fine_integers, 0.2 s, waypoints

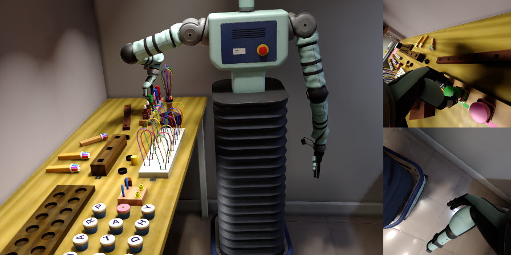R 56 -335 555, -67 24 -70, 64 -27 -72, 81, tips 13 -10 103, 18 89 104, 3 90 105. L 279 490 923, 17 -9 -98, 86 -46 19, 20, tips 13 -22 105, 20 -55 106, 5 -54 105. Base. Camera -1832 150 1588, 93 6 -37, 4 -100 -6
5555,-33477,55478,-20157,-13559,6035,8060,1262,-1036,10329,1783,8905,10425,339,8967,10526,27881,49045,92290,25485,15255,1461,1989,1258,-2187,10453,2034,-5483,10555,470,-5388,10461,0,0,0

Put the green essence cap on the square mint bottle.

5576,-33466,55481,-20174,-13572,6022,8060,1258,-1031,10331,1785,8896,10429,337,8960,10529,27978,49047,92334,24955,15987,1665,2154,1363,-2122,10429,2021,-5543,10532,470,-5479,10452,-15,-5,-3
